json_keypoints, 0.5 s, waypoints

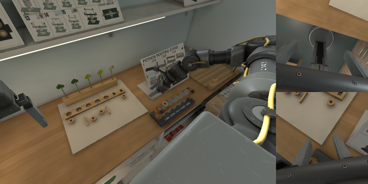R 476 -463 1058, 45 37 -82, 63 -78 0, 50. L 381 75 1348, 0 0 -100, 0 -100 0, 110. Base. Head -40 46. Camera 113 -52 1616, 53 -45 -72, -64 -77 0
{"right": {"points": [422.6, -506.5, 1155.9, 454.0, -435.4, 1057.9, 498.1, -489.7, 1057.7]}, "left": {"points": [380.8, 75.2, 1468.1, 380.7, 10.3, 1348.1, 380.7, 140.3, 1348.2]}, "base": [0.0, 0.0, 0.000], "head": [-0.698, 0.805]}

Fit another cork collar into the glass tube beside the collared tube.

{"right": {"points": [596.0, -440.5, 1067.7, 627.7, -370.6, 969.1, 671.2, -425.3, 969.0]}, "left": {"points": [379.6, 75.3, 1468.5, 379.5, 10.3, 1348.5, 379.5, 140.3, 1348.6]}}
